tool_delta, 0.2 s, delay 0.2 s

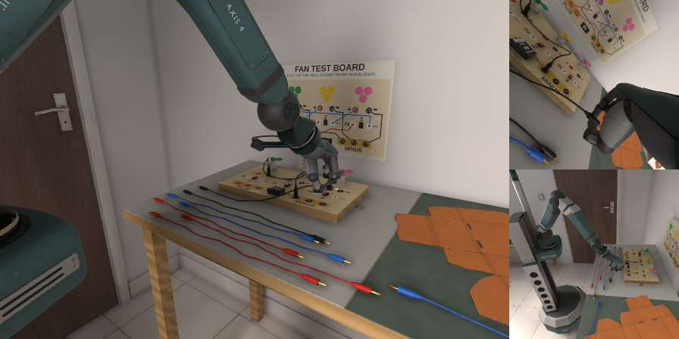R 154 260 633, 22 97 -5, 69 -12 72, 0, tips 18 36 106, 19 56 108, 6 45 63. Base. Camera 364, -1 31 95, 100 3 0

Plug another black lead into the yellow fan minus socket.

R523534462493522526500t500506497i502494497m500500500 B500500500
